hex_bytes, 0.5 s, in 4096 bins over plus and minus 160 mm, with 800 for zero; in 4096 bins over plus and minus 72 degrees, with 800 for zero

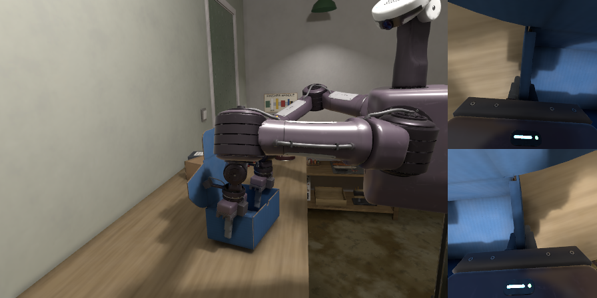R 105 464 1027, -14 99 8, 48 0 87, 10. L -7 464 822, -13 99 7, 48 0 87, 10. Base. Camera 519, -1 23 97, 100 5 0

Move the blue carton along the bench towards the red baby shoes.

8047E57FB800800800EF38047E48067FD7FF800EE9805747813
